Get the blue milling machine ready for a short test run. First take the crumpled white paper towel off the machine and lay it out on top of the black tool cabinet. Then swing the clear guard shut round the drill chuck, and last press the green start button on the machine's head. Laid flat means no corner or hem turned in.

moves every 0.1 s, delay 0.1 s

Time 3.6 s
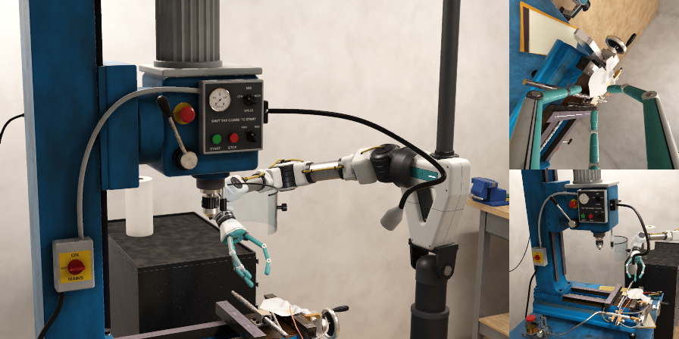C510 R502688810543564436536423447050t500469700i527516700m473516700e530632926

R514525481t500508498i490495497m510495497
R514525481501500500500t500501500i499499500m501499500
R514521481t500505500i495497500m505497500e497508489
R514516481t500499501i503501501m497501501
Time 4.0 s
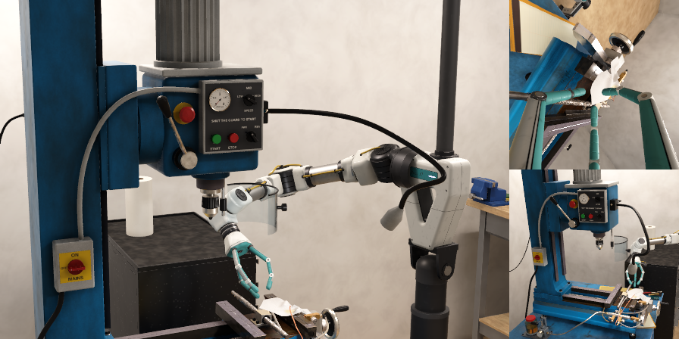C510 R507696803543564437536423447040t500473699i522513699m478513699e529636923

R514509481t500503500i497498500m503498500
R514505482t500501501i499499501m501499501
R513502484t500507501i493496501m507496501
R510501486t500511500i491495500m509495500
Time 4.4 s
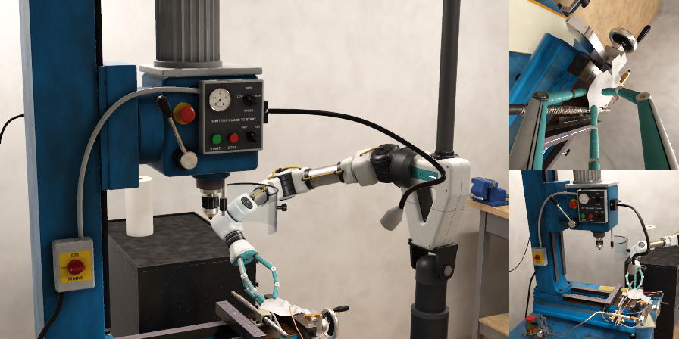C510 R511699798543565437536424446033t500476700i520511700m481511700e528638920

R508499490t500505499i495497499m505497499
Rt500502500i499499500m501499500
Rt500501500i499500500m501500500
Rt500506498i493496498m507496498
